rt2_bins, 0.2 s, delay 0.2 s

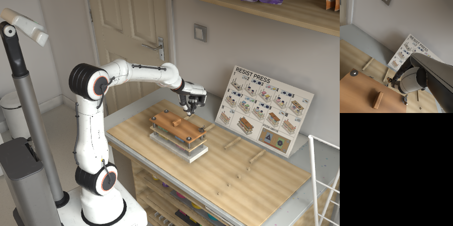R 608 171 176, 5 0 -100, 99 10 4, 0, tips 21 58 177, 23 77 178, 9 64 89, -14 61 79, -31 59 72. Base. Camera -289 -1033 1185, 45 69 -56, 82 -58 -5

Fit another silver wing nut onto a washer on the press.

0 123 146 128 129 127 161 255 128 128 128 128 128 128 128 128 128 128 128 128 128 128 128 128 128 128
